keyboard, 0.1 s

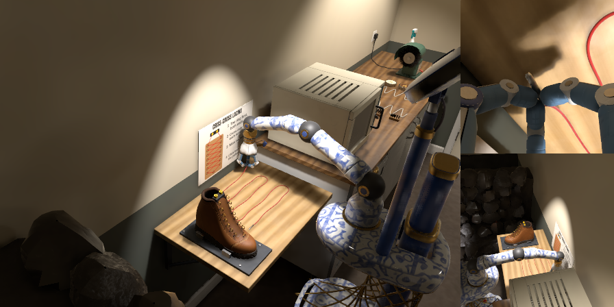R 146 1197 1734, 1 100 1, -12 1 -99, 3, tips 0 -9 133, 10 6 133, -8 3 133. Base. Camera 2038, 3 54 84, 100 -5 0

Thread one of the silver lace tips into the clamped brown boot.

> d1 r22 s1 e2 j1 x3
